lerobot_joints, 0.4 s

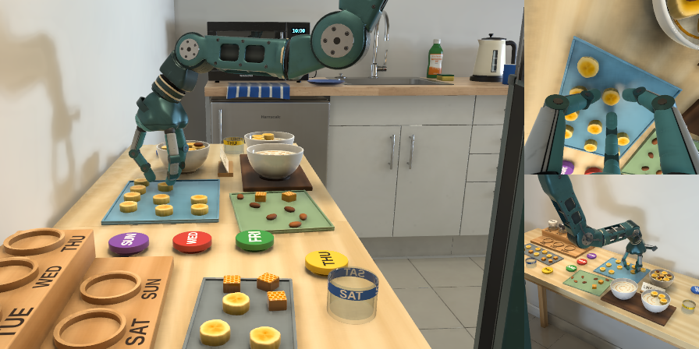R joints 0 18 75 13 -55 160, 547 16 856, -1 0 -100, -96 -27 1, 38, tips 0 -27 153, 23 13 153, -24 14 152. Torso joints 790. Base. Camera 104 850 1109, 27 -93 -26, -96 -28 0
{"j1.pos": 0.5, "j2.pos": 17.7, "j3.pos": 75.0, "j4.pos": 12.7, "j5.pos": -54.9, "j6.pos": 159.9, "grip.pos": 26, "thumb_x.pos": 0.0, "thumb_y.pos": -27.2, "thumb_z.pos": 152.5, "index_x.pos": 23.3, "index_y.pos": 13.5, "index_z.pos": 152.7, "middle_x.pos": -23.7, "middle_y.pos": 13.7, "middle_z.pos": 152.2, "t1.pos": 790.2, "forward.pos": 0.0, "left.pos": 0.0, "turn_left.pos": 0.0}

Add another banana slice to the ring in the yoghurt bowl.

{"j1.pos": 0.5, "j2.pos": 18.0, "j3.pos": 71.5, "j4.pos": 13.3, "j5.pos": -51.7, "j6.pos": 159.0, "grip.pos": 22, "thumb_x.pos": 0.0, "thumb_y.pos": -22.8, "thumb_z.pos": 152.4, "index_x.pos": 19.7, "index_y.pos": 11.6, "index_z.pos": 152.5, "middle_x.pos": -21.2, "middle_y.pos": 12.2, "middle_z.pos": 151.7, "t1.pos": 790.2, "forward.pos": -0.1, "left.pos": 0.0, "turn_left.pos": 0.0}
